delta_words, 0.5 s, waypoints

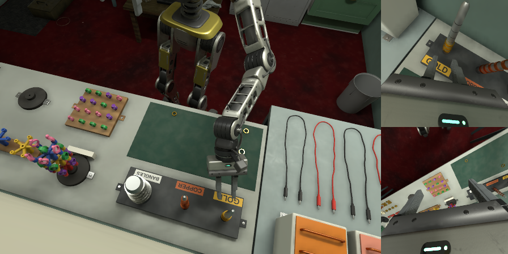R -184 358 570, 0 100 0, 86 0 -51, 110. L 116 686 142, 5 70 -71, -100 0 -6, 33. Base. Camera 759, 1 88 48, 100 -1 0

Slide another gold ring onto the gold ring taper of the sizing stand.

R right 0 L right 10 down 31 away 98 cw 7 B500500500
